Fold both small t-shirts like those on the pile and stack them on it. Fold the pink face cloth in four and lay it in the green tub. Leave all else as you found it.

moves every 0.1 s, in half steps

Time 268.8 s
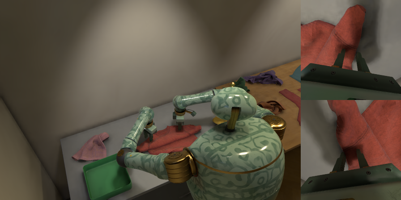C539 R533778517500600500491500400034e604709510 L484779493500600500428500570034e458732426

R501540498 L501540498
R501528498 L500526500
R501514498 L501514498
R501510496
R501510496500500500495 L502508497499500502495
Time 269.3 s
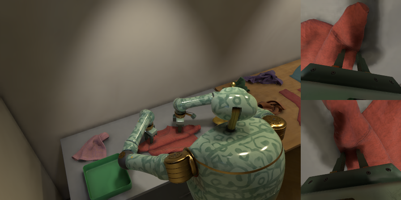C539 R533782517500600500491500400034e604712509 L484783493501600500428500570033e459735425

R500510493 L503508495
R502510494501500498494 L503508495500500500494
R501510496 L503508495500500500500
R501510496501500498494 L503508495500500500495
R500510493 L504508493
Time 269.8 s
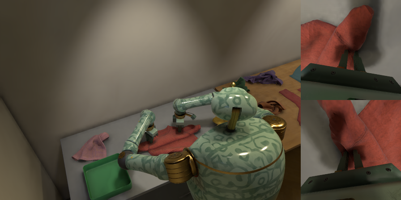C539 R533782515500600499491499400017e603712509 L485783492501600500428500570018e459735425

R501510496502500501495 L503508495502500501494
R500510493 L504508493
R502510494501500498496 L503508495499500502496
R500510493501500498500 L503508495
R501510496501500498495 L503508495
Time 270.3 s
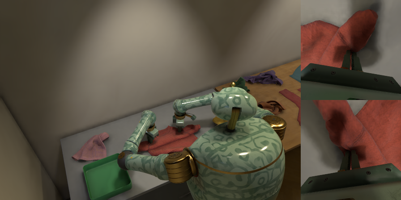C539 R533782514500600500491500400004e603712509 L486783492500600500428500570007e459735425

R502510494500500500500
L502508497500500500495
hold
R501510498
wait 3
R501508498 L501506498
R501494498 L501492498
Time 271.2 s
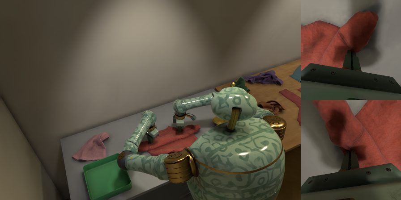C539 R533782514500600500491500400004e604712509 L487783491500600501428499570003e459735424

R501478498 L501476498
R501464498 L500464500
R501458498 L501458498
R501458498 L501458498
R500462500 L498462499
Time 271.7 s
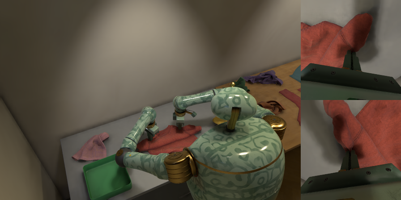C539 R533774513500600500491500400004e604707511 L487775491500600501428499570003e457730425

R500474500 L500474500
hold
hold
hold
hold
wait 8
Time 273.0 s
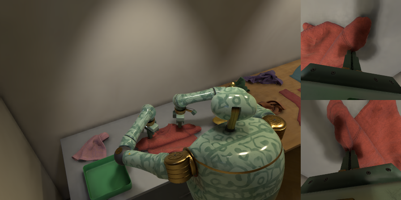C539 R533771514500600500491500400004e605705511 L487771491500600500428500570003e456728426

hold
R501480498513500506500 L500480500511500505500e495502489
R502458497524500511500 L499458502524500511500e487498480
R503444495527500513500 L499444497527500513500e483488479
R502442497524500511500e517450504 L501442496524498511500e484482485
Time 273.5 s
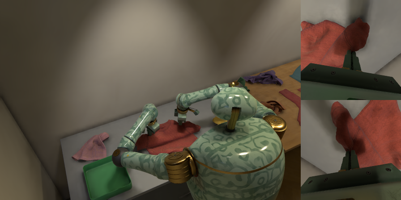C539 R533763513493599515491515402004e608700512 L487763491493599515429484568003e454727423

R501438498521500509500 L501438498521500509500
R501436498519500508500 L501434498519500510500
R502432497519500508500 L502430497519500510500
R503428495519500508500 L503428495519500508500
R503422495519500508500 L503424495517500507500
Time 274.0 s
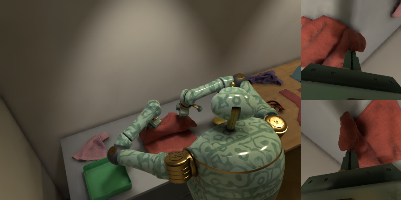C539 R534745512485594532489531406004e611686512 L487745491485593533431467564003e450719421

R503420495518500509500 L502420494516500508500
R503418495516500508500 L503416495518500509500e493456503
R502416497517500507500 L503414495518500509500e495456504
R499414497517500507500 L502414497516500508500
R498412499516500508500 L500412500516500508500
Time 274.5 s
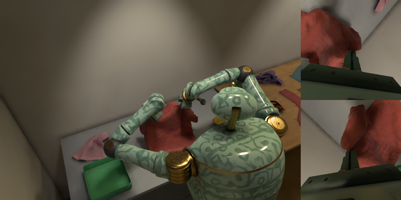C539 R534723512479586546486544411004e614672509 L487723490478586546434452558003e448707422

R498408503516500508500 L498408503517500507500
R497410508517500507500 L497408505516500505500
R494408513517500507500 L493408510514500507500e505454511
R492408516516500508500 L493408517516500508500
R490410522516500508500 L492410523516500508500
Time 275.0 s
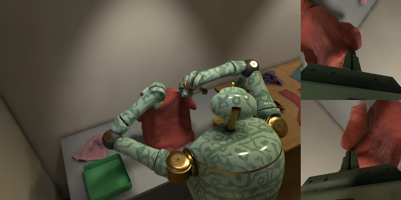C539 R533700515473577558483555418004e617660503 L486700493473577558437441550003e448694424

R487412527516500508500 L487412527516500508500
R483418534517500507500 L484416532516500508500
R481422540517500507500 L482422538516500508500e517488528
R479428546514500507500 L479428543516500508500e522498536
R479434551514500507500 L477434550516500508500
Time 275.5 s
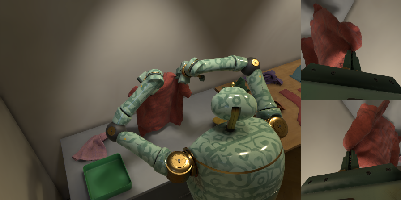C539 R528679525469567567479564426004e615655500 L481679503469567567441431542003e453687430

R475442553516500508500 L475442553516500508500
R473448556516500508500 L474450555517498507500
R472458558516500508500 L472460558517498507500
R472468558516500508500 L472470561514500507500
R472480561516500508500 L472482561516500508500
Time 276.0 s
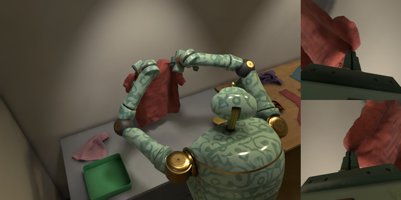C539 R521668540466556575475572435004e610658500 L474668518465556575445423532003e460691440

R473490559516500508500 L472490558516500508500
R474498555516500508500 L473498556516500508500
R474504550514500507500 L475502553516500508500
R477510547514498507500 L478510545516500508500
R481514540514498507500 L481512540514500507500
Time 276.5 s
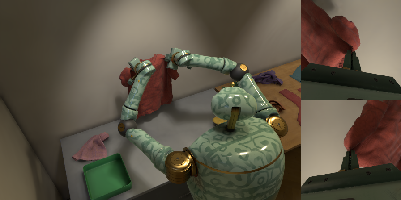C539 R514669554462544582471578445004e605664502 L467669532462543582450416522003e463697444

R489510524 L488510526
L497504508503500502500
hold
L502498497
hold
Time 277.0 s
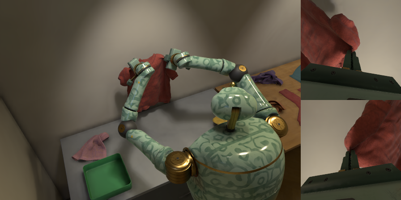C539 R513670556461541583470579447004e604666503 L466670534462541583452415520003e463700444

hold
L503498499
R501498498
L503498499
hold
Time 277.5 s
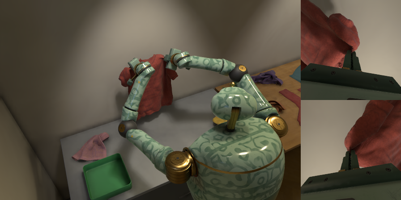C539 R513670556462541583470579447004e604666503 L467670534462541583452415520003e463699444

R501500498502500501500
hold
R501498498
hold
hold
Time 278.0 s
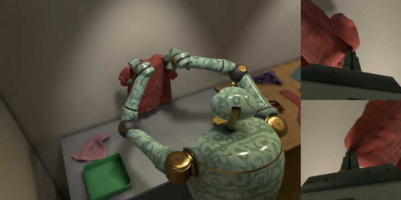C539 R513670556461541583470579447004e604666503 L467670534462541583452415520003e463699444

hold
hold
hold
hold
hold
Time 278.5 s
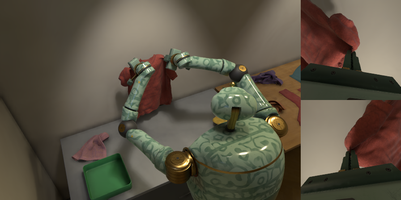C539 R513670556461541583470579447004e604666503 L467670534462541583452415520003e463699444

hold
hold
hold
hold
hold
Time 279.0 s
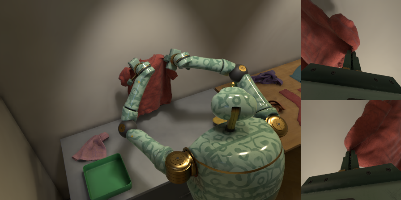C539 R513670556461541583470579447004e604666503 L467670534462541583452415520003e463699444

hold
hold
hold
hold
R499516502505500503500 L499516502506500502500
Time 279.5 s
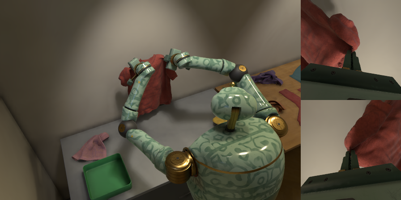C539 R513670556461540583469579447004e604666503 L467670534462541583452415519003e463699444

R497536505509500504500 L498536506511500505500
R497552508511500505500 L496550507513500506500
R499556504511500505500 L498554503511500505500
R503560495511500505500 L503560495511500505500
R507562486513500506500 L507564486512500508500
